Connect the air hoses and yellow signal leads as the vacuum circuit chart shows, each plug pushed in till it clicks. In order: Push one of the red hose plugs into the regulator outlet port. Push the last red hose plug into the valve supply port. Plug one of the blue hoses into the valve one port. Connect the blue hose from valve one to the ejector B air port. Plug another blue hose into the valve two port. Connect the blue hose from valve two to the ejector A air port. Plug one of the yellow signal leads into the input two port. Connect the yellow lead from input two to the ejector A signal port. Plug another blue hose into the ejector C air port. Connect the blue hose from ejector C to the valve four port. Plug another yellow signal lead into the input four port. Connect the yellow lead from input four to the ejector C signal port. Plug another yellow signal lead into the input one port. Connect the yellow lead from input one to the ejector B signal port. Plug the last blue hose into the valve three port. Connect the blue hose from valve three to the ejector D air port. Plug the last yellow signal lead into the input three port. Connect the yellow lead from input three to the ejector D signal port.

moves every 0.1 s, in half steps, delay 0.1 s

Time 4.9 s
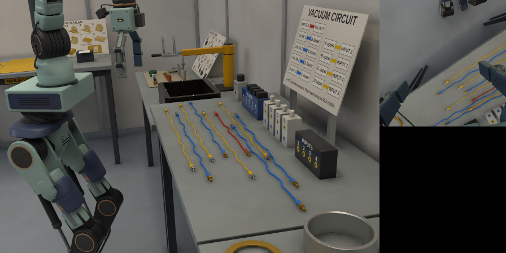C520 R453566558501600499517500599138e391468614

hold
B501498502
B505495506
B510489512
B516483518
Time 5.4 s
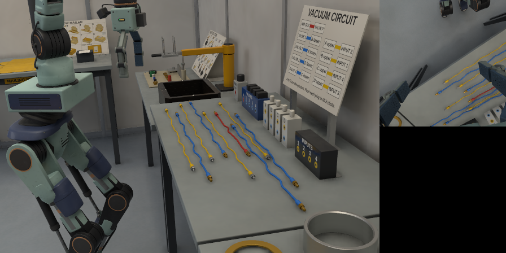C520 R456566558501600499515501599138e393468612

B520479523
B525475528
B528471531
B531468534
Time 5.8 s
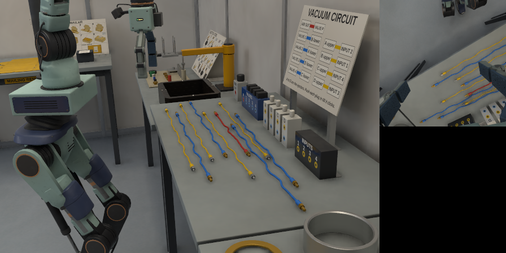C520 R471566553501600499507501600138e404468603

B532467537
B534465539
B534465539
B533466537
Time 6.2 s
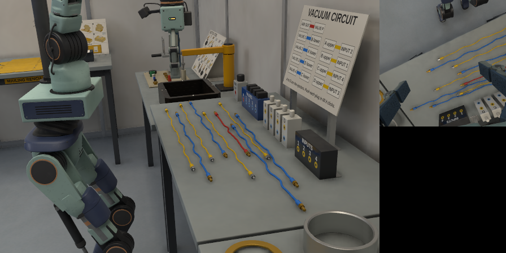C520 R489566549501600499497501600138e415468593

B531468536
B529470534
B527472531
B523476526
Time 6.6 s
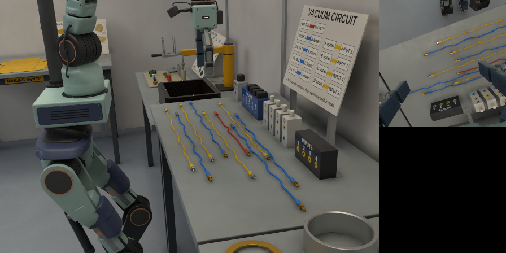C520 R509566547501600500486500599138e431468583

B519481522
B514486516
B508491510
B503496504
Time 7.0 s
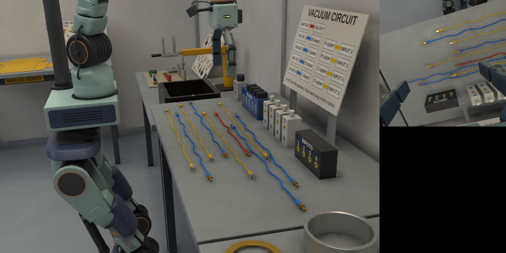C520 R520567547501600500481500598138e442468578

hold
hold
hold
hold
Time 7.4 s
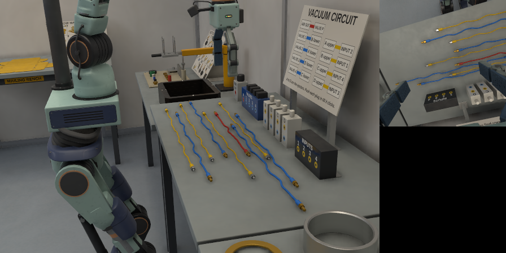C520 R520566547501600500480500598138e442468577

R499512533500500500460
R500524567500498500460
R499534598500484500460
R498540614500470500460
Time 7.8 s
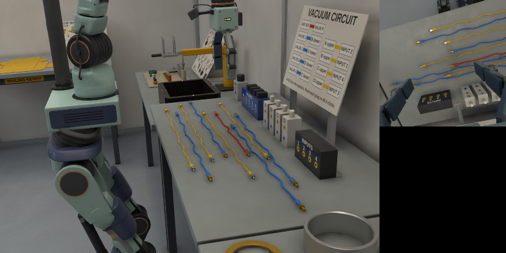C520 R520571560501600500476500597112e441467580

R497544624500458500460
R497546624500452500460
R497548624502448500467
R498546622502448500500
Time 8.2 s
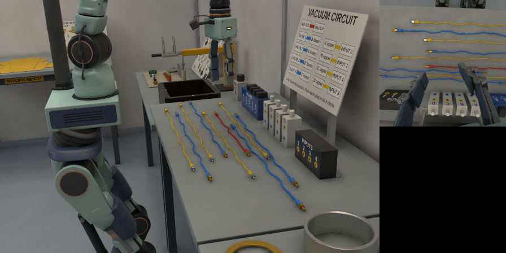C520 R520581587501600499444501583054e443468585

R497546624502448500500
R498546622502448498500
R497548624502448498500
R498548622502448500500
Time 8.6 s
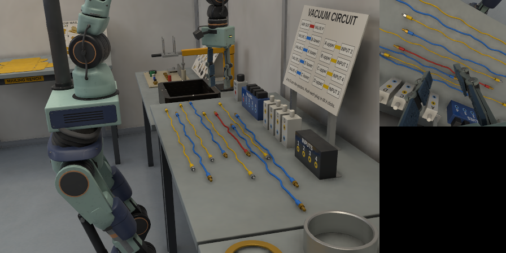C520 R519591614501600500416501555050e451470589

R500550623502448500500
R498550620502450498500
R496550620502448498500
R499552618502448498500
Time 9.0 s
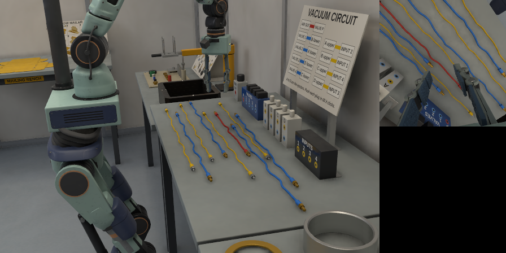C520 R518601638500600500403500523051e461476595

R499556618502448498500
R498558614500452498500
R499552590500466498500
R499544559502482498500
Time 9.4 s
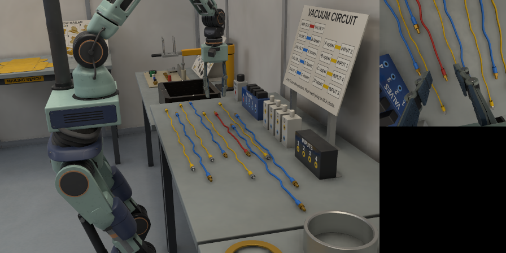C520 R517613663500600500401500486050e474486608

R501524525502494498500
hold
hold
R502498498502500500500
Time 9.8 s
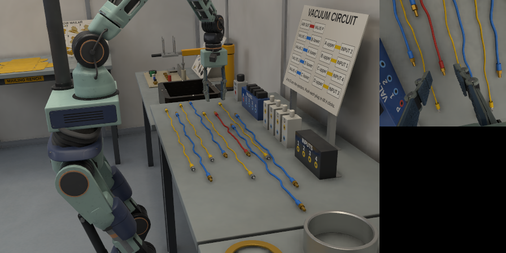C520 R517618668501600500402501481051e478492613

hold
hold
R500514498500500500472
R503528497
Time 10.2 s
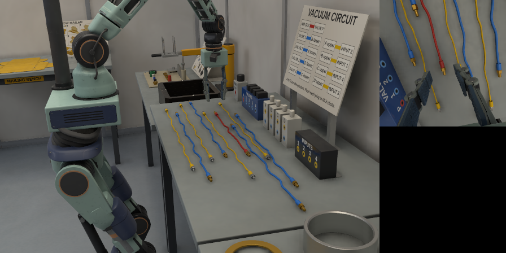C520 R517619668500600501402501481048e478492613

R503540497
R503546497
R502540498500498500500
R502532498
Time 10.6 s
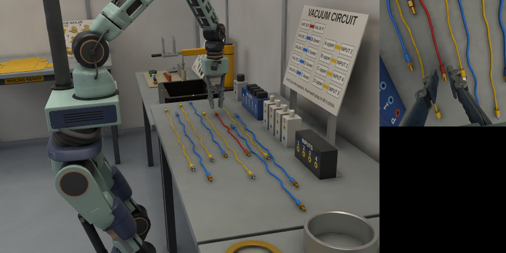C520 R518628667500600501402500480022e482497615

R500526500
R498526500
R500516500
hold
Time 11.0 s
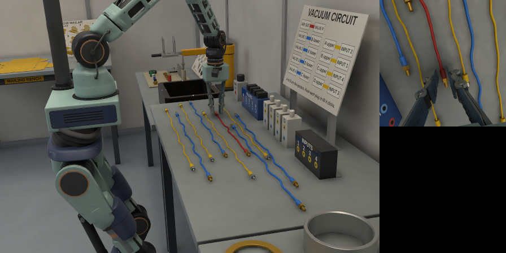C520 R518633667500600501402500480022e483499616

hold
hold
R500502500
R500506500
R500510500
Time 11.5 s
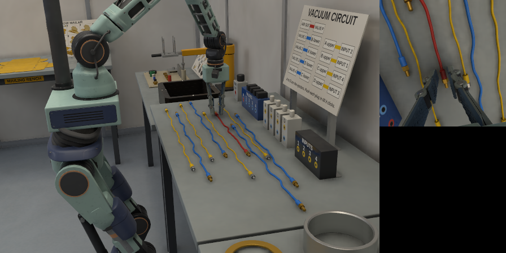C520 R518633667500600501402500480023e484500617

R500512500
R500512500
R500512500e506508499
R500500500e498498500
